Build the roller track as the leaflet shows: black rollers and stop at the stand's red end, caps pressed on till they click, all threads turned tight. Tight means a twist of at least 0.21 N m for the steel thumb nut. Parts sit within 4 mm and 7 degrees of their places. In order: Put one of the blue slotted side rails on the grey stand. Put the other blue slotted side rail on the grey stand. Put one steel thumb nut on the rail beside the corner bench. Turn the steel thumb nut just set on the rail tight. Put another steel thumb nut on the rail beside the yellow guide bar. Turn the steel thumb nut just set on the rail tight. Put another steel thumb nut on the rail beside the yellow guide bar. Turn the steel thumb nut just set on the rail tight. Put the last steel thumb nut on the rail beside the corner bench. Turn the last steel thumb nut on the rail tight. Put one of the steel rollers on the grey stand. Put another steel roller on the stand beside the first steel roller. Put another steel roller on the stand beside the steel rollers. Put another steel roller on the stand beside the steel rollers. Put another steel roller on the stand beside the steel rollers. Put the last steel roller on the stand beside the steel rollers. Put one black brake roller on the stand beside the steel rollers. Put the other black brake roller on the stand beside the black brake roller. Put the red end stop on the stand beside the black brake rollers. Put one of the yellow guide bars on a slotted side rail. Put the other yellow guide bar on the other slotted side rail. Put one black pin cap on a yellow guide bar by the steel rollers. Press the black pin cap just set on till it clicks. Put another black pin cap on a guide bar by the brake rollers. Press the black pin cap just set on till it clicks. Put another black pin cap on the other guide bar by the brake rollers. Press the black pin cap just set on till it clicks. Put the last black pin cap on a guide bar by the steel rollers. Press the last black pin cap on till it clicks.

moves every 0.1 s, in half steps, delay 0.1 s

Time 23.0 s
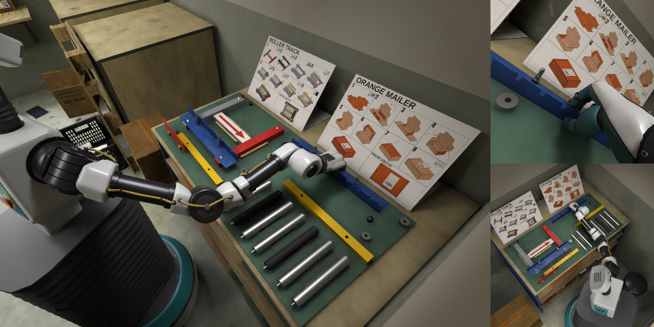C547 R567680405527595518578468553005t515537625i524556626m506557626r490540566l478539559e461649353

Rt500506498i499494498m500497499
R494490499t502516494i498489496m500494496r500500498l501500498
R494464499t503524489i497485494m499489493r500500497
R494432501t503527488i496484494m499488493l501500497
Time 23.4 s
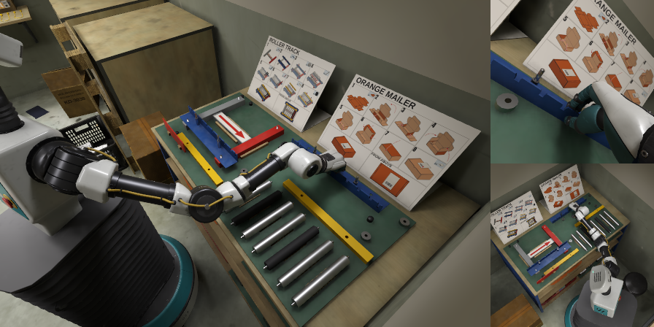C547 R567680405527595518578468553000t515539625i524554626m507555626r490540565l479539559e461649352

R481408516r500500497
R462410536r500500497l501500497
R442438560t504527488m498488494
R429468578t505527488i496488495r500500497l500500498
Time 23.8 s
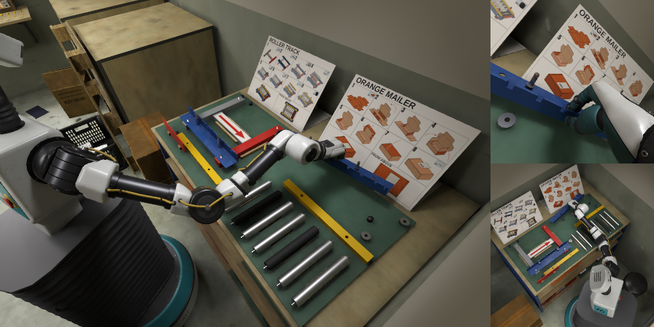C547 R563666409527595518578468553000t514539625i524551626m507554625r490540562l479539556e462646351

R422488586l500500498
R424486585
R424484583m499487493r500501498l500501498
R422486584
